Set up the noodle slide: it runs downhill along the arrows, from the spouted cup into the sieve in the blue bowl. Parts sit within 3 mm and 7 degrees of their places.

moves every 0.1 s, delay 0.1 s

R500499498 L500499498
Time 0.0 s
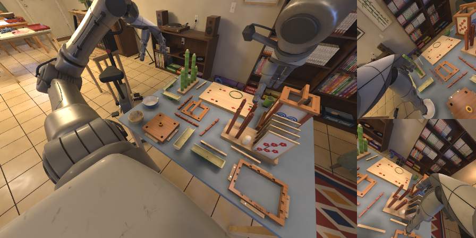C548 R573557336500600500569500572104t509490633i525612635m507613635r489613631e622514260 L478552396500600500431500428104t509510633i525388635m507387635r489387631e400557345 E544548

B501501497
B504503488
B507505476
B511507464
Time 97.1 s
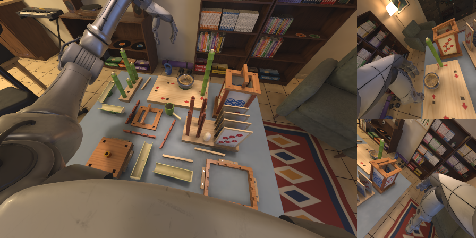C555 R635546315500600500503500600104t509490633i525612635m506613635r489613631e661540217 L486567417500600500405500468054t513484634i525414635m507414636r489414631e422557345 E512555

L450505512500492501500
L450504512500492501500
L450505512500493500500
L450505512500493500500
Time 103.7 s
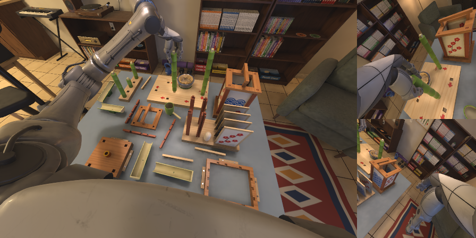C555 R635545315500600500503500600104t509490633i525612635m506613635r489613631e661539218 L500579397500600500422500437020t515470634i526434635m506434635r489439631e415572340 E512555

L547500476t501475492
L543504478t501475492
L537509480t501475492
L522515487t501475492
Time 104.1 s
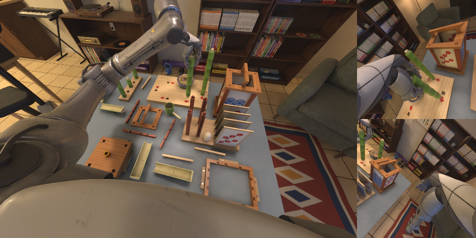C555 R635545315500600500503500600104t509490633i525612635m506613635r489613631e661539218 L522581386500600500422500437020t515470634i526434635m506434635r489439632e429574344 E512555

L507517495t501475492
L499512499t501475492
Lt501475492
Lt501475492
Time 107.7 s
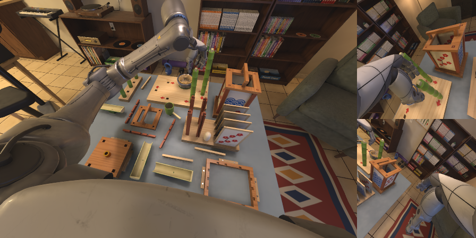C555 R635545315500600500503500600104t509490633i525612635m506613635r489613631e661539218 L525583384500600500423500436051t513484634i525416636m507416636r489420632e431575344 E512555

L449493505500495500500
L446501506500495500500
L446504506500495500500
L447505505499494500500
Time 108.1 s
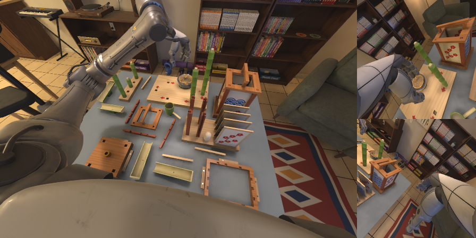C555 R634545315500600500503500600104t509490633i525612635m506613635r489613631e661539218 L504576387500600501429501430053t513484634i525414636m507415636r489414632e416573340 E512555

L447505506499494500500
L446505506500494501500
L446505506500494501500
L446505506500495500500
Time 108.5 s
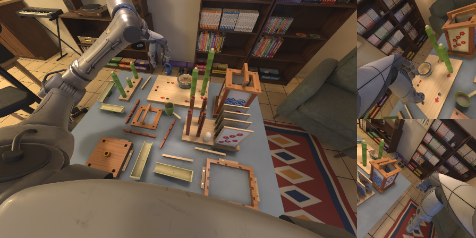C555 R635545315499600500503500600104t509490633i525612635m506613635r489613631e661539218 L481579390500600500436501424053t513484634i525414636m507415636r489414632e399574331 E512555

L446505506500495500500
L446505506500494501500
L447505505500494501500
L447505505500494500500
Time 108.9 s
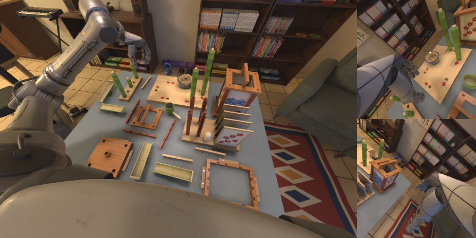C555 R635545315500600500503500600104t509490633i525612635m506613635r489613631e661539218 L457581392500600501442501419053t513484634i525414636m507415636r489414632e385574320 E512555

L447505506500494500500
L447506506500494501500
L447506506500494501500
L450506505500495500500
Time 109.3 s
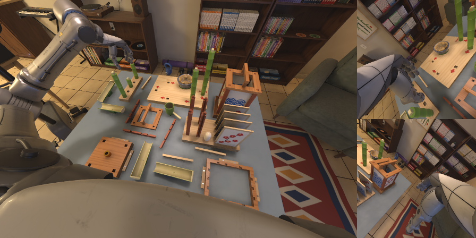C555 R635545315500600500503500600104t509490633i525612635m506613635r489613631e661539218 L434584395500600500450501414053t513484634i525414636m507415636r489414632e375572309 E512555

L456508504500495500500
L472514502
L487517501500498501500
L496511500
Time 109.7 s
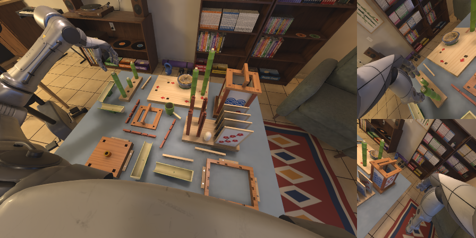C555 R635545315500600500503500600104t509490633i525612635m506613635r489613631e661539218 L416588397501600500455501411053t513484634i525414636m507415636r489414632e370571301 E512555

hold
hold
hold
L501511498t500498500i500502500m500502500r500502500
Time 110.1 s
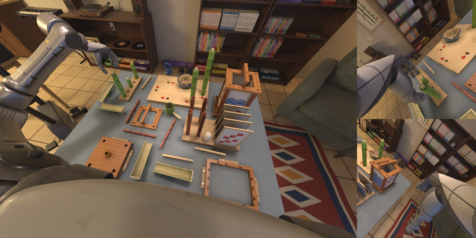C555 R635545315500600500503500600104t509490633i525612635m506613635r489613631e661539218 L415591397500600500456500410053t513484634i525414636m507415636r489414632e370573300 E512555

L501523499t501495500i500505500m500506500r500505500
L501530499t501495500i500505500r500505500
L500530499t501495500i500505500m500506500r500505500
L500523499t501496500i500505500m500506500r500505500
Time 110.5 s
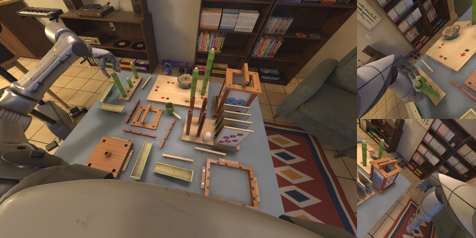C555 R635545315500600500503500600104t509490633i525612635m506613635r489613631e661539218 L415600397500600500456500410045t514480634i525418636m507419636r489418632e370577298 E512555

L500515498t501497500i500505500m500506500r500506500
L500506499t501497500i500505500m500506500r500506500
L500501499t501496500i500505500m500506500r500506500
Li500505500m500506500r500506500
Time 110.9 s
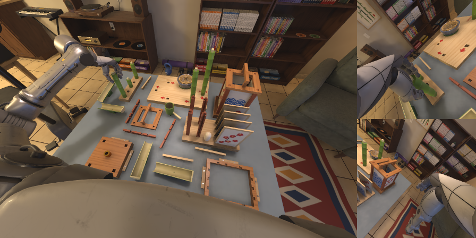C555 R635545315500600500503500600104t509490633i525612635m506613635r489613631e661539218 L416607397500600500456500410036t514476634i525424636m507426636r489424632e371581297 E512555

Lt501496500i500505500m500506500r500506500
Lt501496501i500506500m500506500r500506500
Lt500499500i500506500m500501499r500506500
Lt500501500i500506500r500506500
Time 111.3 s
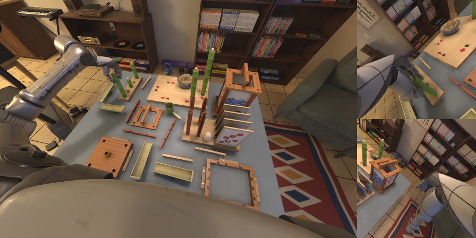C555 R635545315500600500503500600104t509490633i525612635m506613635r489613631e661539218 L416607397500600500456500410025t515473634i525431636m507433636r489432632e371581297 E512555

Lt501496499i500501499m500503499r500506500
Lt502486497i499505498m500506499
Lt502478494i499508497m499507498
Lt502479494i499510497m499507497
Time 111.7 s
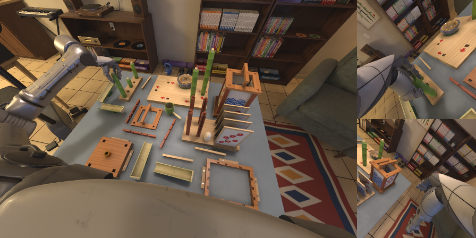C555 R635545315500600500503500600104t509490633i525612635m506613635r489613631e661539218 L416607397500600500456500410023t515472634i525433635m507434636r489439632e371581297 E512555

Lt502480495m499508497
Lt502480495i498511497m500508497
Lt502480494i498511496
Lt502479494m500509496
Lt502479494i499512496
L500498499t502478493
L500492499t502478493i498512496
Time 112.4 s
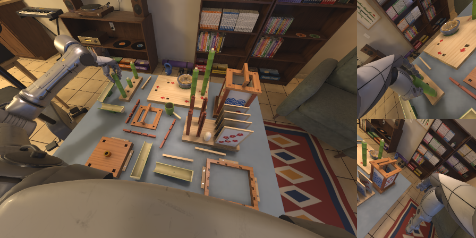C555 R635545315500600500503500600104t509490633i525612635m506613635r489613631e661539218 L416607397500600500456500410021t515470634i525433635m506434636r489440632e371581297 E512555

L500484499t502477493
L500477499t502477493i498513496m500510496
L503474498t502476493i498513495
L515475497t502476492i498514495
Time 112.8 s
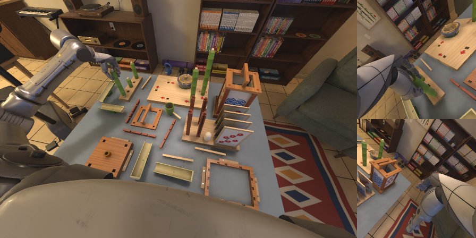C555 R635545315500600500503500600104t509490633i525612635m506613635r489613631e661539218 L416601397500600500456500410021t515470634i525433635m506434636r489440632e370578298 E512555

L529478497t502474492
L541486496t502474492
L549494496t502474492
L551499495t502474491m499511495
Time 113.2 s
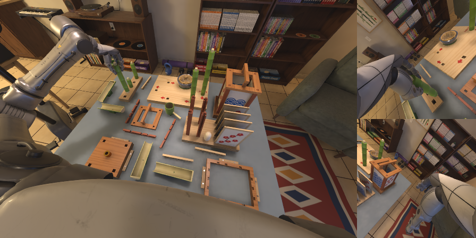C555 R635545315500600500503500600104t509490633i525612635m506613635r489613631e661539218 L427593396500600500456500410020t515470634i525434635m507434636r489440632e373575304 E512555

L550499495t502474491
L550499495t502474491
L550499495t502475492
L551499494t501475492
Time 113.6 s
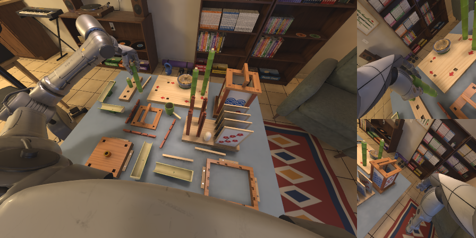C555 R635545315500600500503500600104t509490633i525612635m506613635r489613631e661539218 L446593395500600500456500410020t515470634i525433635m506434636r489440632e382579314 E512555

L550499494t501475492
L550499495t501475492
L549500495t501475492
L544505495t501475492
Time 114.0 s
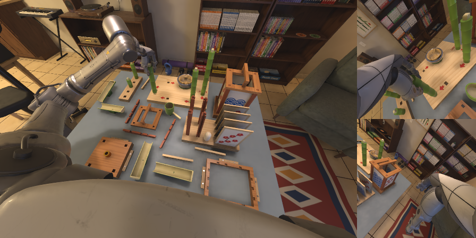C555 R635545315500600500503500600104t509490633i525612635m506613635r489613631e661539218 L471593393500600500456500410020t515470634i525433635m506434636r489440632e395582325 E512555

L536511496t501475492
L521515498t501475492
L507517499t501475492
L499511499t501475492
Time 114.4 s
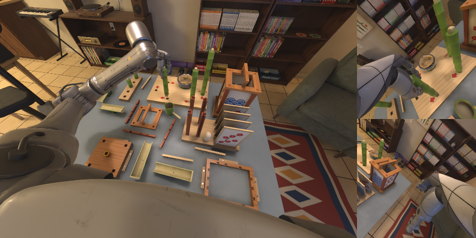C555 R635545315500600500503500600104t509490633i525612635m506613635r489613631e661539218 L487597392500600500456500410020t515470634i525433635m506434636r489440632e406586330 E512555

Lt501475492
Lt501475492
Lt501475492
Lt500475492
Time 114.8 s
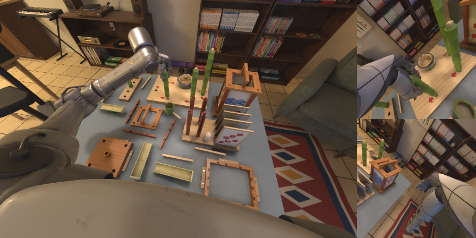C555 R635545315500600500503500600104t509490633i525612635m506613635r489613631e661539218 L487600392500600500456500410020t515470634i525433635m506434636r489440632e406588329 E512555

Lt500475492
L498500499t500475492
Lt500475492
L498499499t500475492m500512495
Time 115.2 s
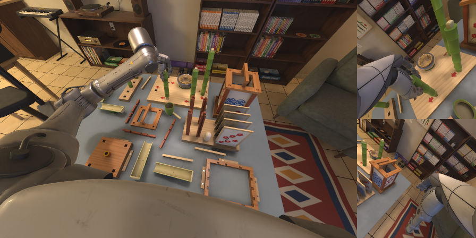C555 R635545315500600500503500600104t509490633i525612635m506613635r489613631e661539218 L487601392500600500456500410020t515470634i525433635m506434636r489440632e406588329 E512555

Lt500475492
Lt500475492
Lt500475492
L499500500t500475492
L499502500t500475492
L499504500t500475492
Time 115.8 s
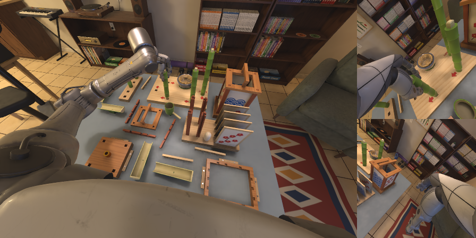C555 R635545315500600500503500600104t509490633i525612635m506613635r489613631e661539218 L487601392500600500456500410020t515470634i525433635m506434636r489440632e406588329 E512555

L499505499t500475492
L499504499t500475492
L499504499t499475492
L499504499t499475492
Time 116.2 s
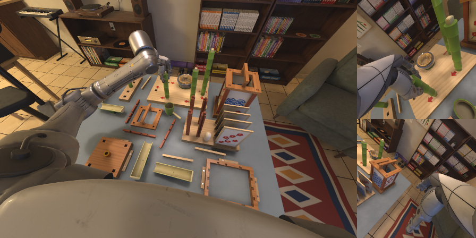C555 R635545315500600500503500600104t509490633i525612635m506613635r489613631e661539218 L487603392500600500456500410020t515470634i525433635m506434636r489440632e406589328 E512555

L499504499t499475492
L499504499t499475492
L499504499t499475492m500512494
L499504499t499475492
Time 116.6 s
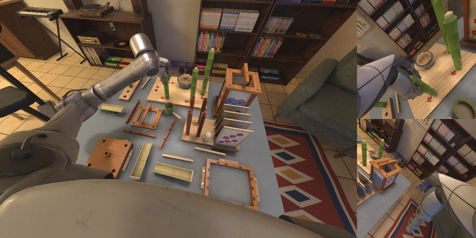C555 R635545315500600500503500600104t509490633i525612635m506613635r489613631e661539218 L487605392500600500456500410020t515470634i525433635m506434636r489440632e406590328 E512555

L499505499t499475492
Lt499475492
L499499499t499475492
Lt499475492
Lt499475492
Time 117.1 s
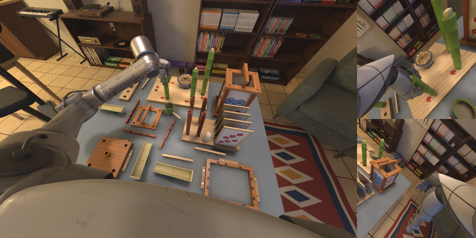C555 R635545315500600500503500600104t509490633i525612635m506613635r489613631e661539218 L487607392500600500456500410020t515470634i525434635m507434635r489440632e406591327 E512555

Lt499475492
Lt499475492
Lt499475492
Lt499476493i498513496
L498499500t499488497i499506498m499506498
Lt500500499i500499500m500500501
Lt500501500m500499500r500499500
Li500499500
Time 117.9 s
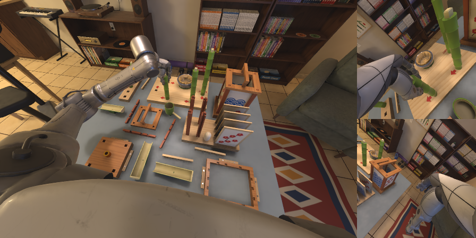C555 R635545315500600500503500600104t509490633i525612635m506613635r489613631e661539218 L487607392500600500456500410022t515471634i525433635m507433636r489440632e406591327 E512555

Li500499500m500499499r500498500
L499499499t500501500i500498500m500498500r500497500
L499496499t499504500i500494500m500494500r500494500
L499491499t499507500i500491500m500490500r500488500
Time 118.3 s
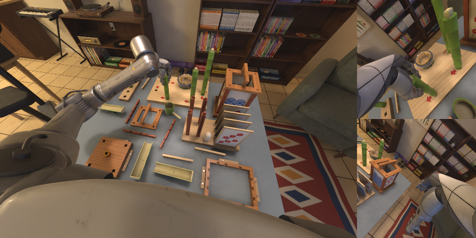C555 R635545315500600500503500600104t509490633i525612635m506613635r489613631e661539218 L487607392500600500456500410025t515473635i525431636m507432635r489439632e406591327 E512555

L499484499t499508500i500489500m500489500r500483500
L499476499t499508500i500489500m500489500r500487500
L494472504500497500500i500492500m499492500r500489500
L485472512500494500500r500492500
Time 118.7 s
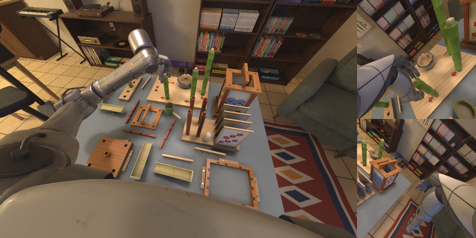C555 R635545315500600500503500600104t509490633i525612635m506613635r489613631e661539218 L487600392500600500456500410046t513481634i525419636m507419636r489421632e406588329 E512555

L474480521500490500500
L465494528500487500500
L461503532500485500500
L461505532500485500500
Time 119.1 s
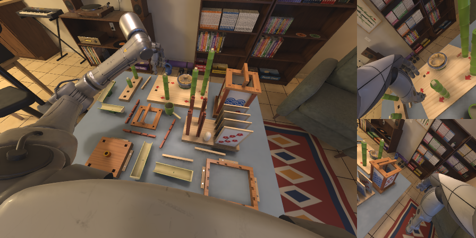C555 R635545315500600500503500600104t509490633i525612635m506613635r489613631e661539218 L477592401500600500469500405053t513484634i525415636m506414636r489414632e404582331 E512555

L461504532501485500500
L461504532501484500500
L461505532501484501500
L462505532501485501500
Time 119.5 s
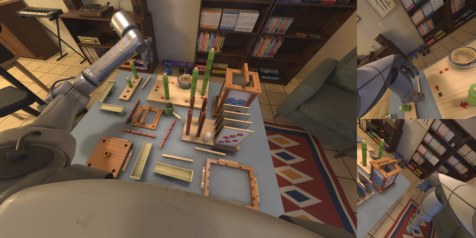C555 R635545315500600500503500600104t509490633i525612635m506613635r489613631e661539218 L460595415501600499492499400053t513484634i525415636m506414636r489414632e402581330 E512555

L462505533501485500500
L461505533501485500500
L461505532501484501500
L461504532501484501500
